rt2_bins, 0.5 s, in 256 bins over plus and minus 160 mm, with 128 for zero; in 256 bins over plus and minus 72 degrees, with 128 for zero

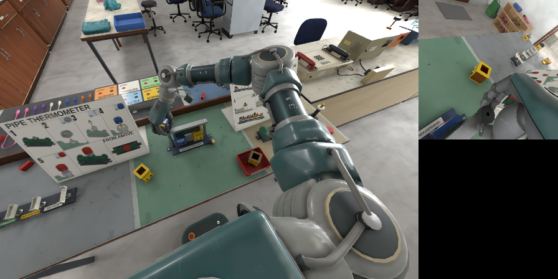R 525 -8 166, 0 -1 -100, -42 91 -1, 21, tips 13 26 124, 24 61 125, 6 63 125, -10 43 56, -22 41 51. Base. Head -24 57. Camera 118 -32 657, 49 -22 -84, -41 -91 0

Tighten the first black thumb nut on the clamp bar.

0 128 129 128 129 127 76 238 128 131 127 127 127 128 128 126 127 128 128 128 128 128 128 128 128 128 128 128
